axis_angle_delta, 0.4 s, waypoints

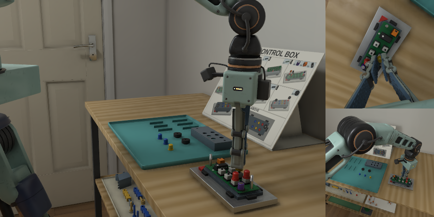R 671 23 72, 0 0 -100, 13 99 0, 10. Base. Camera 708 -655 338, -28 93 -24, 96 29 0

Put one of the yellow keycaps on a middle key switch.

position: 0.0 0.0 -0.6; rotation: 0.16 -0.97 0.16 0.1; gripper: 0.0
base: 0.0 0.0 0.0
